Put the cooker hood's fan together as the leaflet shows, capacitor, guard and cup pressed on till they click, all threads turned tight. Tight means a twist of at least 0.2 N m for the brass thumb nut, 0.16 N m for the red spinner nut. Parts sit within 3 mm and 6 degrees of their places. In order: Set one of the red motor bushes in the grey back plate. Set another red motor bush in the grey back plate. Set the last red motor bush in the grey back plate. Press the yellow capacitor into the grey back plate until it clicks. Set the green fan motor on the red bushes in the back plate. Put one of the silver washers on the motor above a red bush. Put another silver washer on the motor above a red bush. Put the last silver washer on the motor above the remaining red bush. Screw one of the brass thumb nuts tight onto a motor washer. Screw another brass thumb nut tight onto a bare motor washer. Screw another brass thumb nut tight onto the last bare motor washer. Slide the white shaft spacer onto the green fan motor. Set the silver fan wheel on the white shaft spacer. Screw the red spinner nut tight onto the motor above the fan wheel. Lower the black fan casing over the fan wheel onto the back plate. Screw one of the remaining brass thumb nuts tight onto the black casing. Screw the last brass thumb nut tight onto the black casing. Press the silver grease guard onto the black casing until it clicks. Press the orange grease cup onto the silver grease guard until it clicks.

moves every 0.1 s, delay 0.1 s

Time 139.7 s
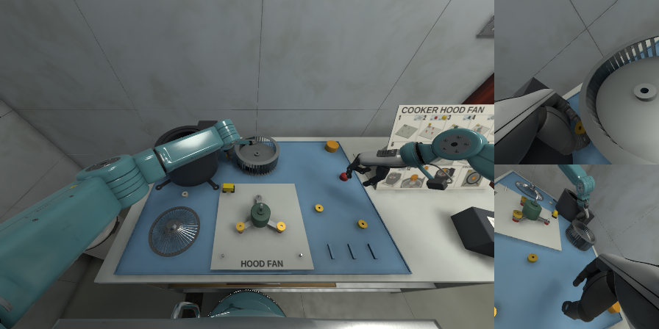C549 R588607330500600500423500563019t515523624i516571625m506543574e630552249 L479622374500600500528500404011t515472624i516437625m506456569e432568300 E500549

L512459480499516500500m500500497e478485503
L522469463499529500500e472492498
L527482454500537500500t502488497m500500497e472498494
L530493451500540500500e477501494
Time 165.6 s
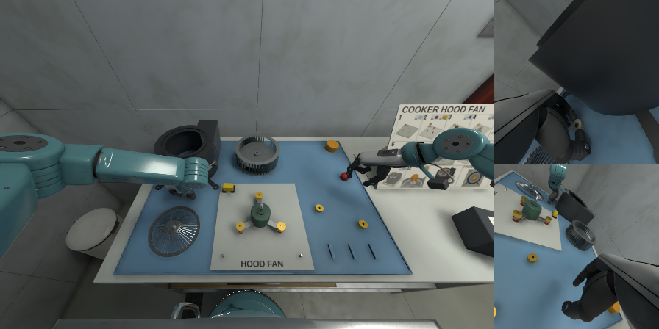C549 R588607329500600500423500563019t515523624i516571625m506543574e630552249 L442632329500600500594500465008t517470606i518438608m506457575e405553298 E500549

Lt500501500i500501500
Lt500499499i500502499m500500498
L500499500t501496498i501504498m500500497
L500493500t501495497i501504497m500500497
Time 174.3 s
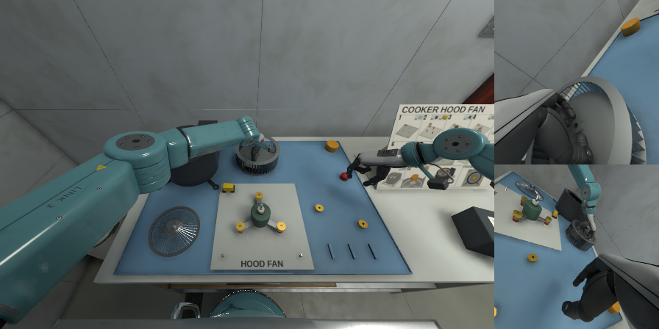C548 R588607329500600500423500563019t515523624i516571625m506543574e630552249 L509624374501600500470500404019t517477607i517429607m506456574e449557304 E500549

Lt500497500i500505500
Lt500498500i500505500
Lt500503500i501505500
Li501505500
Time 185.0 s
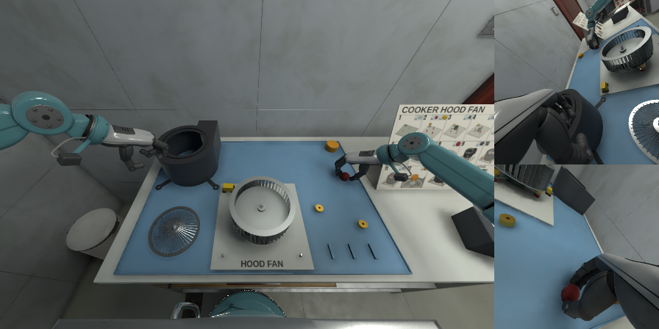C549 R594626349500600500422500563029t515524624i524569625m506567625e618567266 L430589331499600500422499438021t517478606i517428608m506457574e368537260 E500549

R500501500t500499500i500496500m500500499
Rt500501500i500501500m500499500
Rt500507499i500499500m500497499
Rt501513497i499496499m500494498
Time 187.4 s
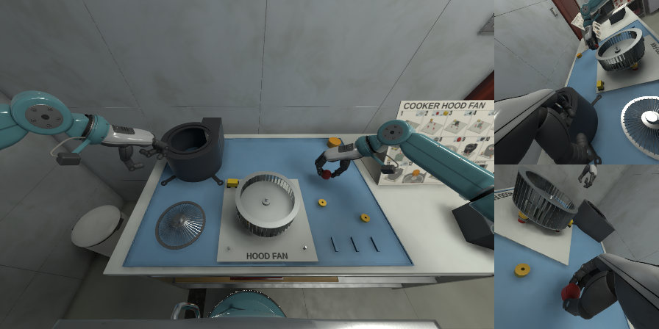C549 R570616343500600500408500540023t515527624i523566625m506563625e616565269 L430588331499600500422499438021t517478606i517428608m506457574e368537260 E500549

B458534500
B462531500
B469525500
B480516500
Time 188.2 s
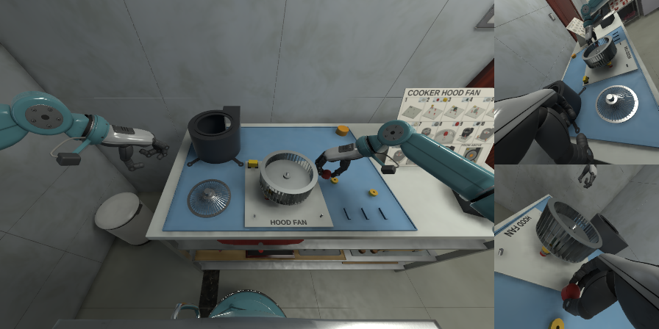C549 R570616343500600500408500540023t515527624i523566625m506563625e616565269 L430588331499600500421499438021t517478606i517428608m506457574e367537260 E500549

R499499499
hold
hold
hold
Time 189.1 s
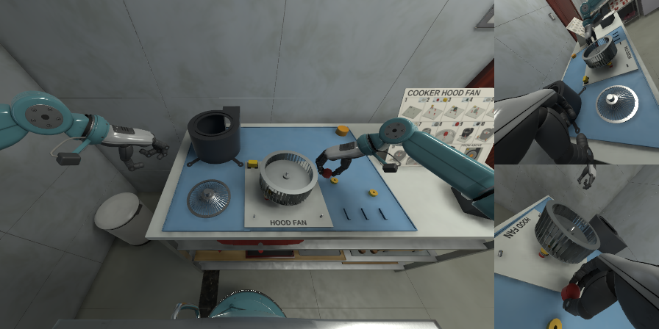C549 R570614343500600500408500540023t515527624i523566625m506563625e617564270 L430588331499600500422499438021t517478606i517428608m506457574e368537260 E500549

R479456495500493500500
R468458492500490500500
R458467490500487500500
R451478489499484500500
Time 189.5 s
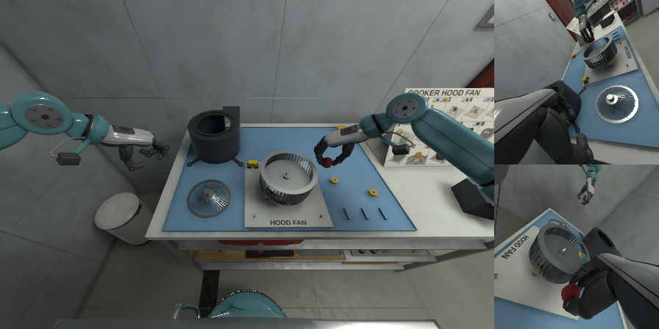C549 R560594341500600501404500529023t515527624i523566625m506563625e614559276 L430588331499600500422499438021t517478606i517428608m506457574e368537260 E500549

R447492488499483500500e477501525
R447503488500483500500e476504522
R457512489500486500500
R468517492500490501500
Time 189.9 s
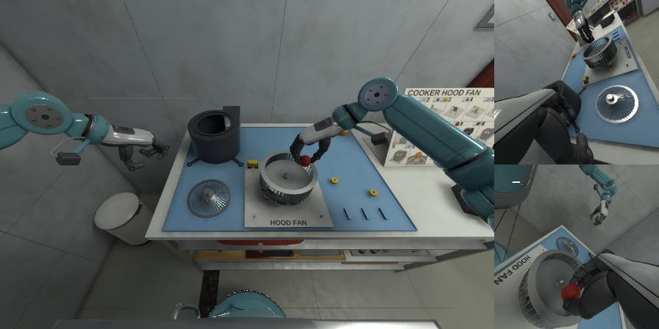C549 R537592336501600500400501505023t515527624i523566625m506563625e604561285 L430588331499600500422499438021t517478606i517428608m506457574e368537260 E500549

R482517496500495501500
R493513498500498500500
R499507499
hold
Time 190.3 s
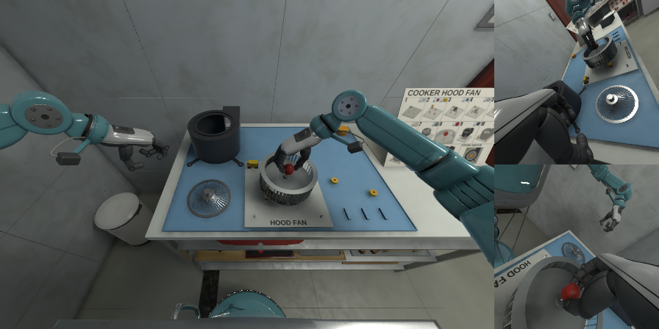C549 R531598334500600500400500497023t515527624i523566625m506563625e601564287 L430588331499600500421499438021t517478606i517428608m506457574e368537260 E500549

hold
hold
R500501501
R501502503
R501504503
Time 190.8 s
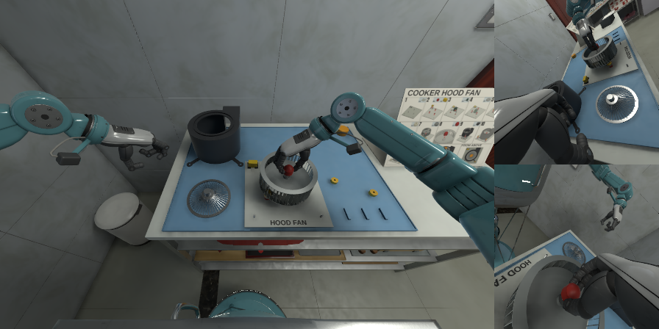C549 R531599334500600500400500497023t515527624i523566625m506563625e601564287 L430588331499600500422499438021t517478606i517428608m506457574e368537260 E500549

R500505502
R500506501
R500506500
R500505500
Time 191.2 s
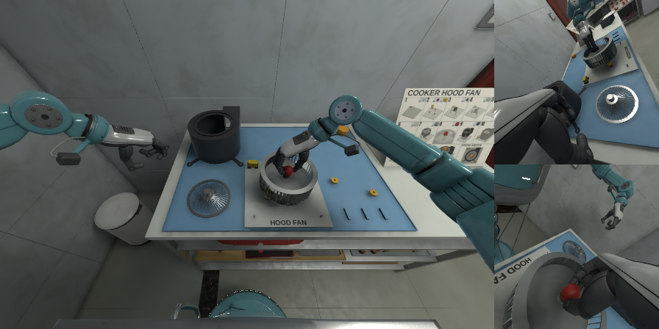C549 R531601335500600500400500498023t515527624i523566625m506563625e601565286 L430588331499600500422499438021t517478606i517428608m506457574e368537260 E500549

R500503500
Rt500514496m500492497
R500500500t500515496i500493498
hold
Rt500514496m500493497
Rt500506499i499497500m500497499
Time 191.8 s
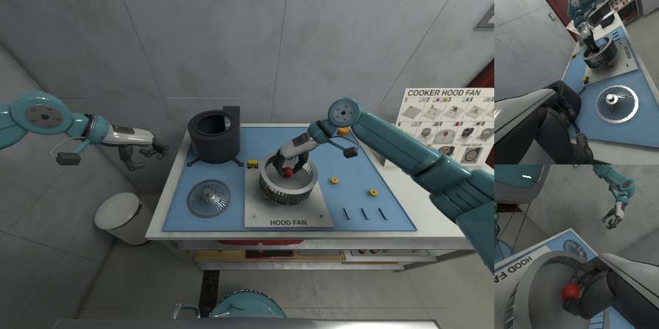C549 R531602335500600500400500498023t515527624i524566625m506563625e601566286 L430588331499600500422499438021t517478606i517428608m506457574e368537260 E500549

R501500499t500499500i499500500m500501500
R502499499t500499500i499501500
Rt500498500i500502500m500501500
R504500506t500498500i500502500m500502500
R508500515
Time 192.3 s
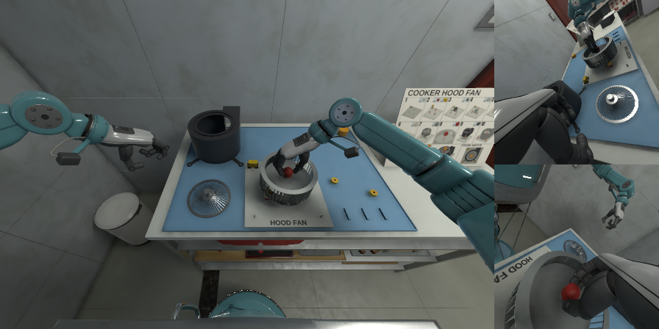C549 R532602335500600500400500497027t515525624i524569626m506566626e601565286 L430588331500600500422499438021t517478606i517428608m506457574e368537260 E500549

R511499518i500500499
R514500515i499496499
R517500506i499493499
R518500496500500500500i499492499
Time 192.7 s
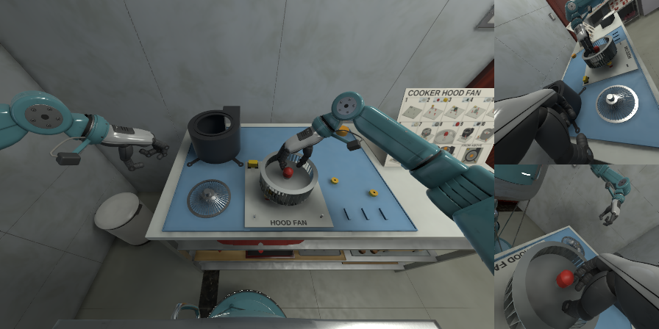C549 R536602341500600500400500498032t515524624i524575626m506567626e599564288 L430588331500600500422499438021t517478606i517428608m506457574e368537260 E500549

R516501487i500491498
R512501479i501492498
R504501474
R496502474i502503501
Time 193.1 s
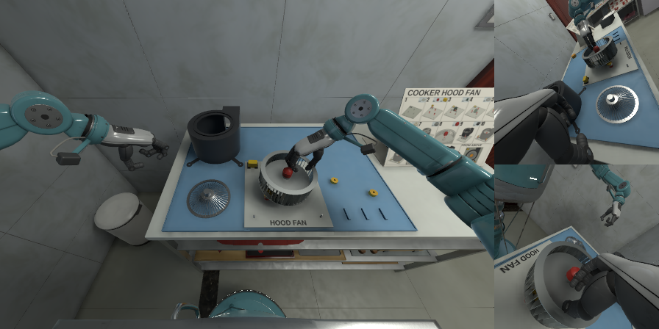C548 R542601336500600501400500499025t515524624i523564624m505563624e606565282 L430588331499600500422499438021t517478606i517428608m506457574e367537260 E500549

R489503477i501503501
R482504481i500503501m501510503
R479504491m501516505
R479503503m501519506e489500511
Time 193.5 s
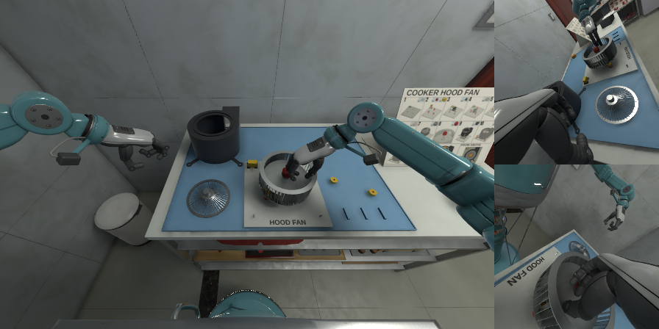C548 R537602329499600500400499498024t515524624i523568625m506557622e607566281 L430588331499600500422499438021t517478606i517428608m506457574e367537261 E500549

R484503515m501519505
R488503524m500519505
R494502532m499515504
R501502526
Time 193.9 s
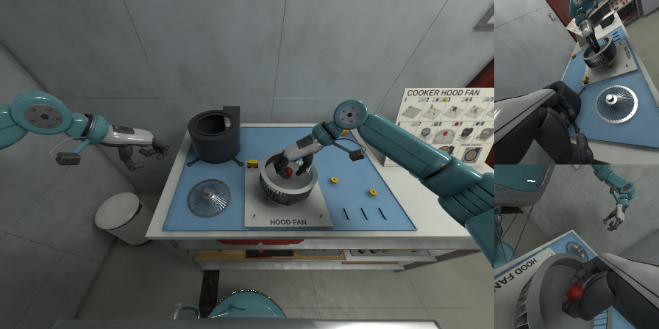C548 R533602334500600500400500497034t515524624i524569625m507577627e603565284 L430588331499600500422499438021t517478606i517428608m506457574e368537260 E500549

R509501520m499493499
R514501514i499494500m499490498
R517501506i499492499m499491498
R518501497i499491499
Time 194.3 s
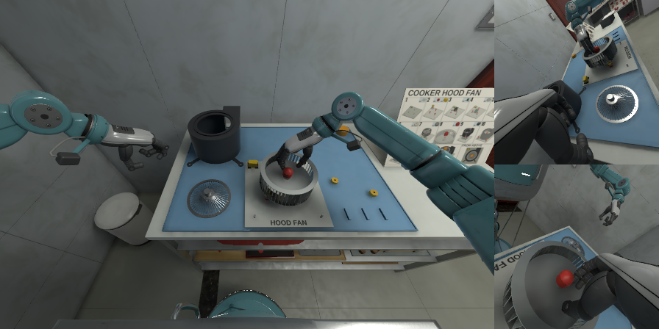C549 R537602341500600500400500498032t515523624i523572626m506569626e600564287 L430588331500600500422499438021t517478606i517428608m506457574e368537260 E500549

R516501486i500491499
R512501478i501494499
R504502475i502500500m500499500
R497502476i501503500
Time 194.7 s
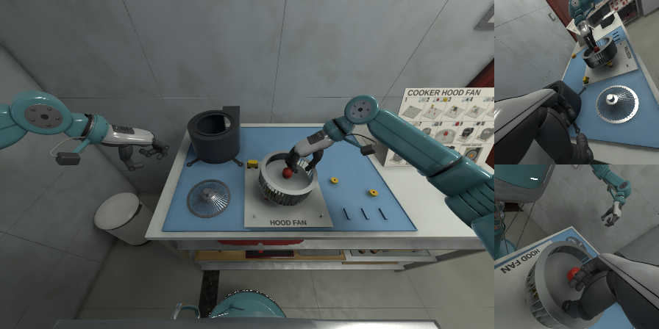C549 R542602335500600501400500499024t515524624i523563624m504564624e606565282 L430588331500600500422499438021t517478606i517428608m506457574e367537260 E500549

R489503477i500504501
R483503480i500504501m501510503
R479503490m502516505
R479504503m502519506
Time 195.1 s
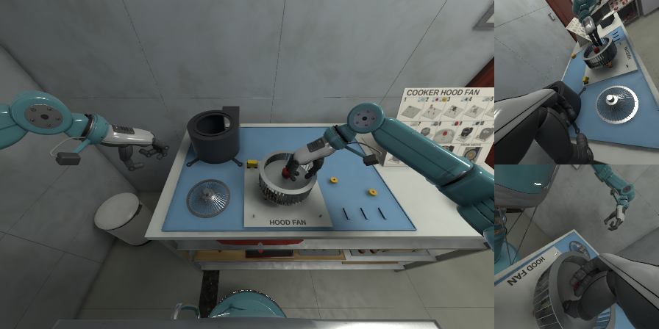C548 R537602329500600500400500498024t515524624i523567625m506557622e607566280 L430588331499600500422499438021t517478606i517428608m506457574e367537261 E500549

R484503515m501518505
R488504524m501520506
R494502531m500516504
R501502527m498502500
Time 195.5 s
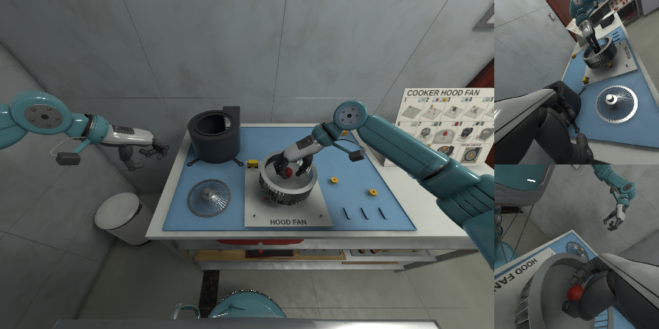C548 R533603334500600500400500497034t515524624i524569626m508577627e603566284 L430588331499600500422499438021t517478606i517428608m506457574e368537260 E500549

R509499520i499497499m498493499
R514500514i499494498m498490498e499493503
R517500506i499491498m499491498
R518500497i499490498
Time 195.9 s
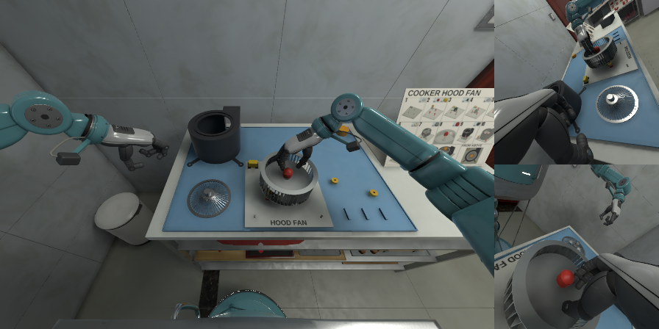C549 R537603341500600500400500498032t515523624i523573626m506569626e600565287 L430589331500600500422499438021t517478606i517428608m506457574e368537260 E500549

R516501486i499491499
R512501478i500494499
R504502475i501499500
R497501476i502503501
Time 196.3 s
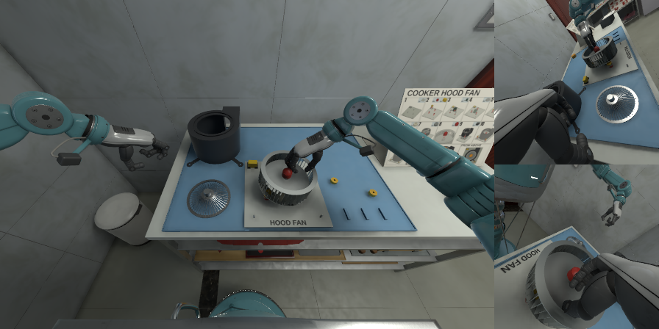C549 R542603336500600501400500499024t515524624i522563624m505563624e606565282 L430589331500600500421499438021t517478606i517428608m506457574e367537260 E500549

R490503477i501504501
R483503480i501505501m501510503
R479504490m502516505
R479504502i500502500m502519506
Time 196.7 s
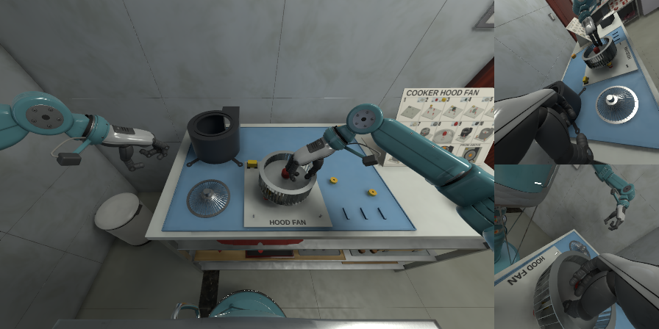C548 R537603329500600500400500498023t515524624i524568625m506556621e607566280 L430588331499600500422499438021t517478606i517428608m506457574e367537261 E500549

R484503514m501519506
R488504524m501520506
R494503532m500517505
R501502527m498503501
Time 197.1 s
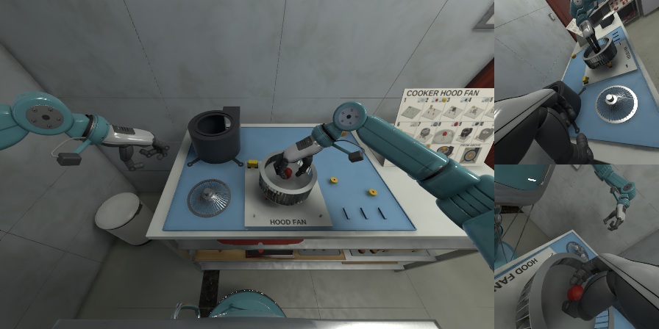C548 R533603334500600500400500497035t515524624i524569625m508577627e603567284 L430589331499600500422499438021t517478606i517428608m506457574e368537261 E500549

R505499516m498494499
R504500507i499493499m498490498
Ri499491499m499490498
Ri499490499
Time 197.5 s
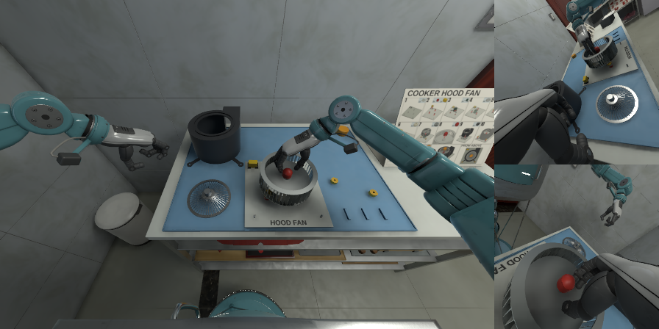C549 R533603339500600500400500497033t515523624i524573626m506569626e599566287 L430589331500600500422499438021t517478606i517428608m506457574e368537260 E500549

Ri498490499
R502500500i498490498
R495500501i499489498
R486500501
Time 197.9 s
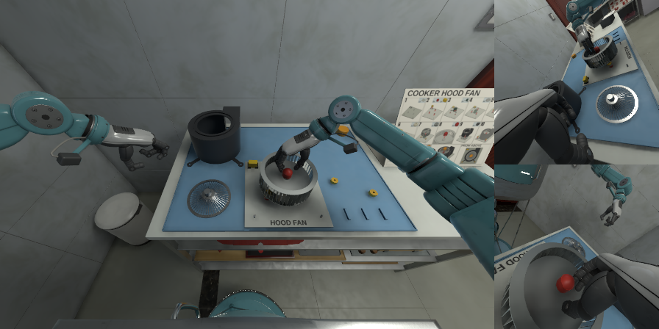C549 R532603340500600500400500498029t515523624i523569625m506567626e598566288 L430589331500600500422499438021t517478606i517428608m506457574e368537260 E500549

R487500486i500492498
R494500465i500500499m500501500e519502486
R506500467i501505501m500502500
R514501483t504505500i501506502
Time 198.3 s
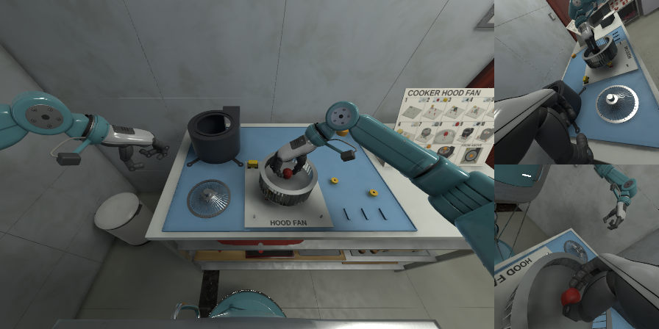C548 R530603330500600500400500497029t514522625i523564624m506568626e603566284 L430588331499600500421499438021t517478606i517428608m506457574e367537260 E500549

R513500512i501505501
R505500535t501501500
R495501536m500496499
R488501519m500495498
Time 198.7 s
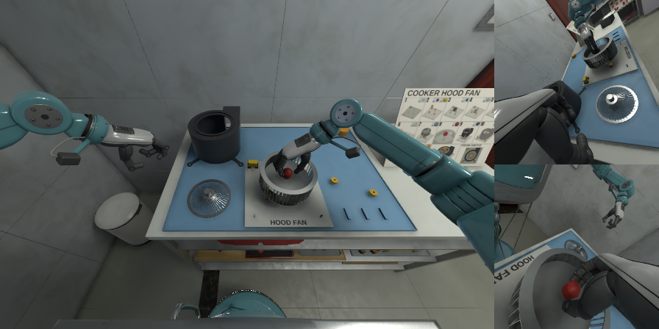C549 R532603339500600500400500497031t515524625i525572626m506570626e599566288 L430588331500600500422499438021t517478606i517428608m506457574e368537260 E500549

R488500489i499497500m500499499
R495499464
R506500466
R513501483t504505500
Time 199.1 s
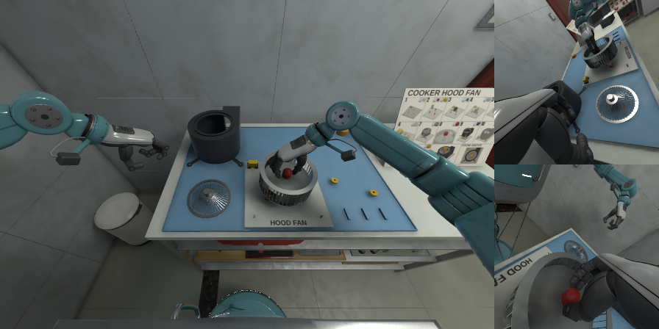C548 R530603330500600500400500497032t514522625i524569625m506569625e602567284 L430588331499600500421499438021t517478606i517428608m506457574e367537260 E500549

R512500513
R505500536t500500499i500501500m500501501
R500500532t500497500i500504500m500501500
R499501510m500500499
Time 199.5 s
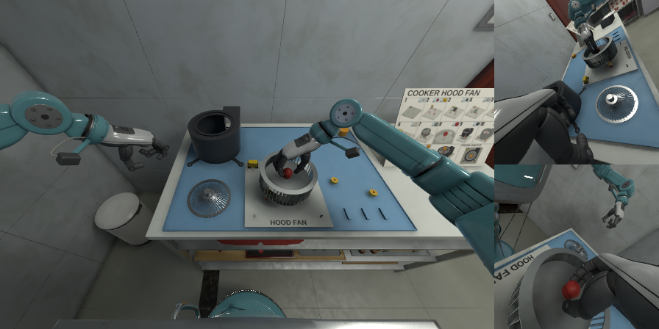C549 R533603338500600500400500497034t515523624i524574626m506571626e599566287 L430588331500600500422499438021t517478606i517428608m506457574e368537260 E500549

R497501492t500497500i499499499e504498497
R496501487
R496501490
hold
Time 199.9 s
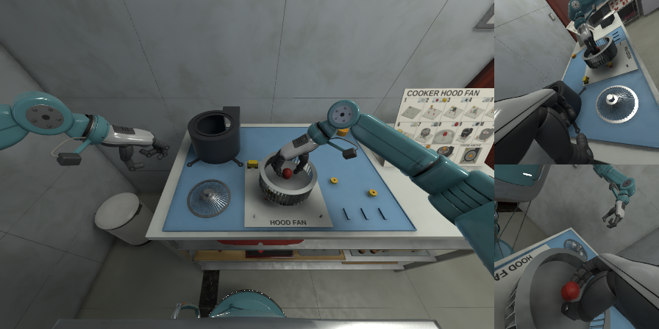C548 R531604335500600500400500497037t515521624i524573625m507573625e601566286 L430589331500600500422499438021t517478606i517428608m506457574e368537261 E500549

hold
Rt500501500m500499500
Rt500505500i500496500m500495500
hold
Rt500505500i500496500m500495500
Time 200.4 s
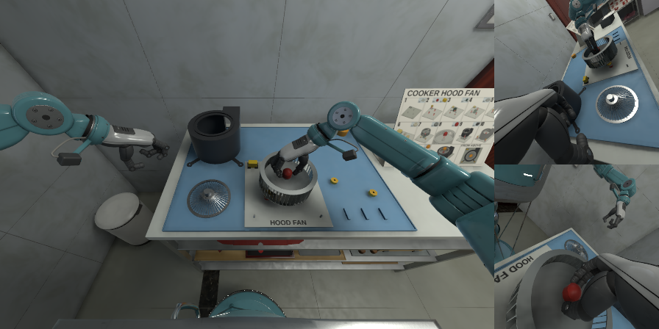C549 R531604335500600500400500498030t515524624i524570625m507569625e601566286 L430589331499600500422499438021t517478606i517428608m506457574e368537260 E500549

Rt500504500i500496500m500495500
Rt500501500i500496500m500495500
Rt500499500i500496500m500501500
Rt501508498i500498499m500497498
Rt502520494i499494498m499492496
Rt502525492i499491497m499488496
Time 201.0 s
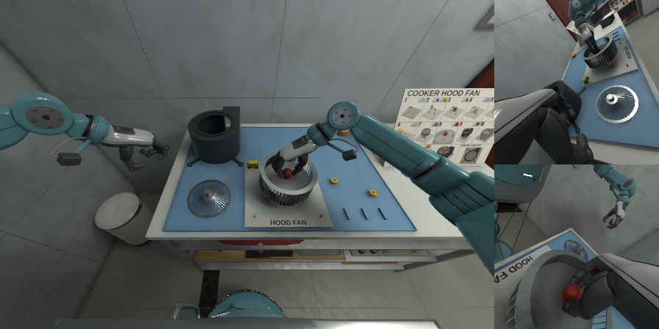C549 R531604335500600500400500497025t515526624i524566625m507566625e601566286 L430589331500600500422499438021t517478606i517428608m506457574e368537260 E500549

Rt501519495i499492498m499490497
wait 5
R500500501
hold
Rt501519494m500490496
Rt501522492i498490497m500489495
Rt502525491i498489497m500487495
Rt502526490i498488496
R499500501500506500500
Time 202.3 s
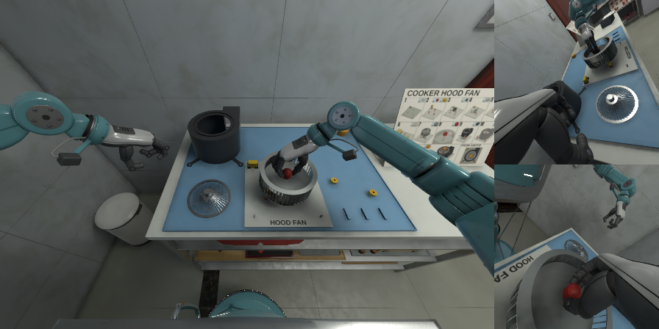C548 R531604335500600500400500497023t516528624i524566625m507566625e601566286 L430589331499600500422499438021t517478606i517428608m506457574e368537261 E500549

R499500501500513500500
R500500501500520500500
R500500502500524500500
R500500502500526500500
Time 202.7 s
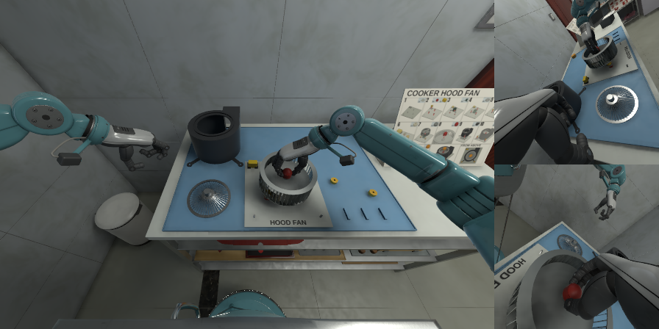C548 R531604335500600500402500519022t513528624i524565624m507566625e603567284 L430589331500600500422499438021t517478606i517428608m506457574e368537261 E500549

R500500502501526500500
R500500502501526500500t507527491i498490497m499486494
R501500503500527500500
R501499503500522500500
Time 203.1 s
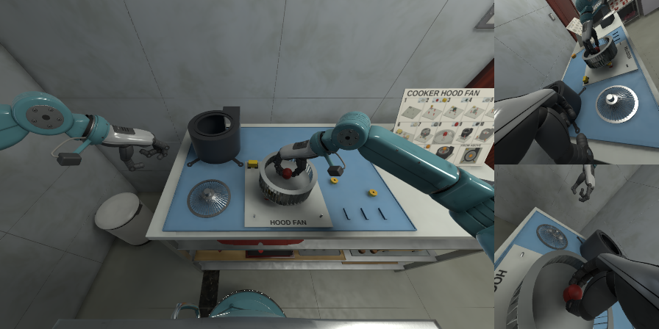C548 R531604334500600500415500553022t510528623i524564624m507567625e607567280 L430589331500600500422499438021t517478606i517428608m506457574e368537261 E500549

R501499503501515500500t511527490m498485494
R500500501500495500500
R501500501t514528490
hold
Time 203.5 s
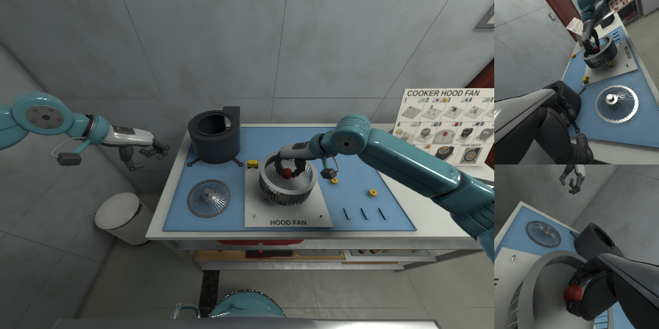C549 R531604334500600499418500558022t510528624i524563624m506567625e607568279 L430589331499600500422499438021t517478606i517428608m506457574e368537260 E500549

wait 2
Rt508517496i499495499m499491497
R500499500t501503500i500499500m500498500
R500497500t500499500i500501500m500501500
R500495500
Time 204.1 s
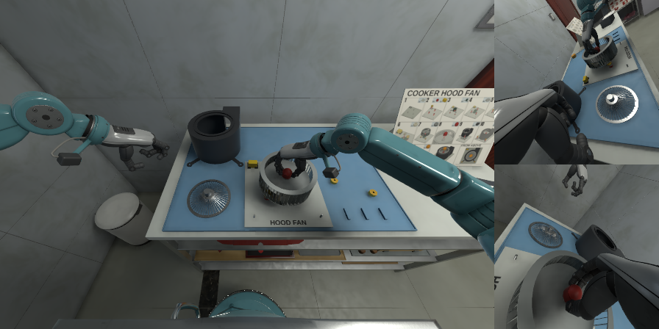C549 R531604334500600499419500558025t510526624i525565625m506568626e608568279 L430589331500600500422499438021t517478606i517428608m506457574e368537260 E500549

R500492500500501500500
R500490500
R500489500
R500490500t501497500i500503500m500503500
